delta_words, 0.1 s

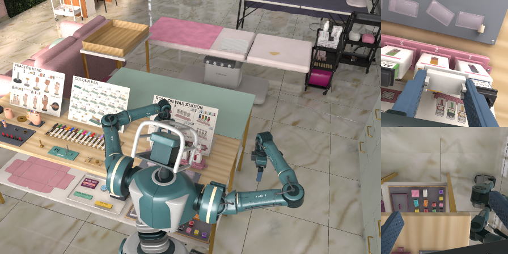R 379 1224 1174, 2 100 0, -9 0 -100, 110. L -104 1282 1483, -1 100 -2, -94 0 33, 47. Base. Camera 1466, 2 63 77, 100 -4 0

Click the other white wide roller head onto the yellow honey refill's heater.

R right 0 tipaway 0 L right 26 down 6 away 24 tipaway 1 ccw 1 close 8 B500500500
